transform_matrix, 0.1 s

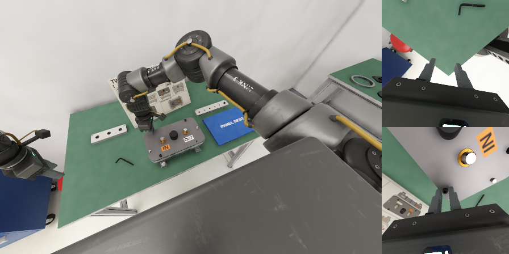R 530 23 109, 1 0 -100, -94 34 -1, 18. L 430 380 192, 0 -1 -100, -85 -53 0, 48. Base. Camera 117 -27 667, 52 -22 -82, -38 -92 0
right matrix: -0.335 -0.942 0.011 0.530 -0.942 0.335 0.000 0.023 -0.003 -0.010 -1.000 0.109; gripper: 0.018
left matrix: 0.529 -0.848 -0.002 0.430 -0.848 -0.529 -0.006 0.380 0.004 0.005 -1.000 0.192; gripper: 0.048
base: 0.000 0.000 0.000

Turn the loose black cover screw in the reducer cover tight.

right matrix: 0.198 -0.980 0.009 0.530 -0.980 -0.198 0.005 0.022 -0.003 -0.010 -1.000 0.109
left matrix: 0.529 -0.848 -0.002 0.430 -0.848 -0.529 -0.004 0.380 0.002 0.004 -1.000 0.192
